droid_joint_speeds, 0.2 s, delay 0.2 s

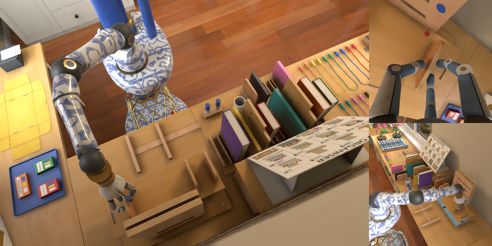R joints 50 62 59 66 126 -56 -87, 692 -229 196, 36 -1 -93, 1 -100 2, 29, tips 0 -23 146, 20 12 147, -20 11 146. Torso joints 520. Base. Camera 926 3 1129, -42 9 -90, 39 92 -9

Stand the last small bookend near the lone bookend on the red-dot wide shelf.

[0.14, -0.38, 0.13, 0.50, 0.08, 0.03, 0.31, 0.83, 0.000, 0.000, 0.000, 0.000, 0.000, 0.000, 0.005, -0.001, -0.003, 0.000, 0.000, 0.000, 0.00]
